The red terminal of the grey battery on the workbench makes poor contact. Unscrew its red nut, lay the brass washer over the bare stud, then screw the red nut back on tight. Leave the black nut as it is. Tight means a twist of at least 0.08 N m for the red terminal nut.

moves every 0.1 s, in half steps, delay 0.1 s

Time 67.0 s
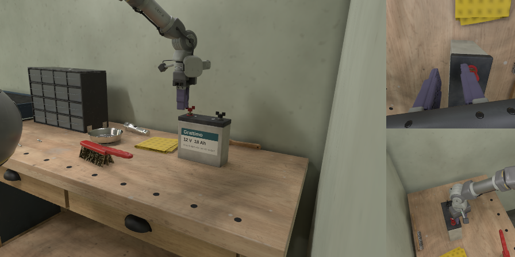C515 R490544489500600500526500597034e432444444

R515500531
R532500525500498500500
R547500509
R555500497
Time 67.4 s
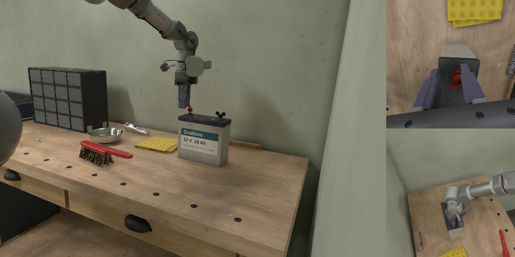C515 R493544495500600500526500597034e432451445

R553502482
R546502471
R528500464
R510498464
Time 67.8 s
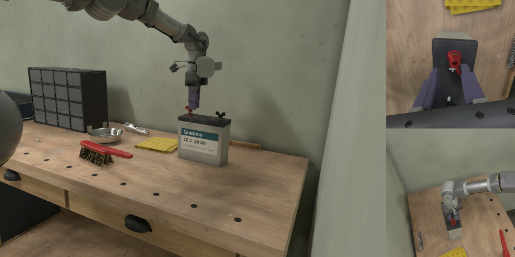C515 R502544491500600500525500597034e438462441

R486498467
R468498473
R452498485
R445498500
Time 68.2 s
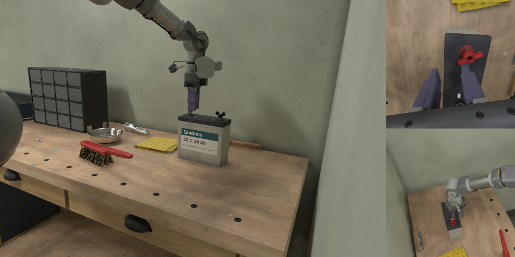C515 R501544486500600501526499597035e437452440

R444498516
R452498528
R470498535
R489500538
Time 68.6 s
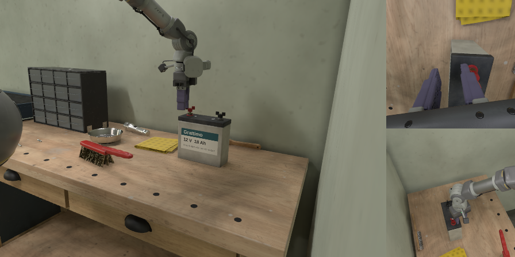C515 R490544489500600500526500597034e432444444

R511500533
R528500526
R544500514
R554502499
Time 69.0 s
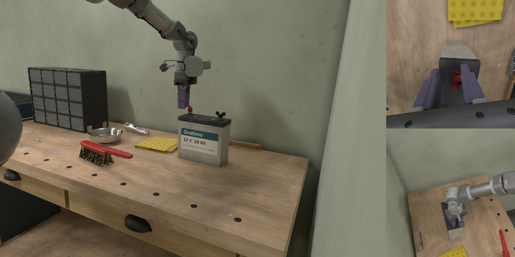C515 R492544494500600500526500597034e432451445

R556502484
R549502474
R532500466
R513498464
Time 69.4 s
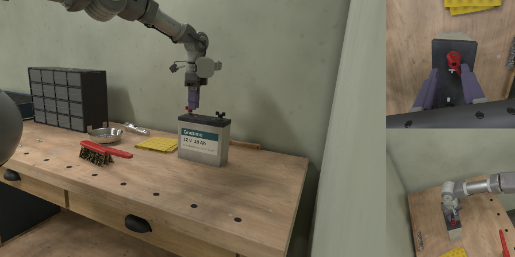C515 R502544492500600500525500597034e438463441

R492498464
R475498471
R456498483
R446498496
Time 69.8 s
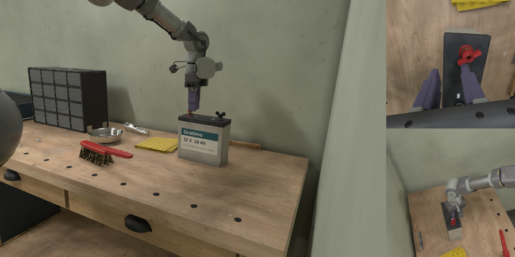C515 R500544486500600501526499597035e438453440

R443498511
R448498524
R466498534
R484498537
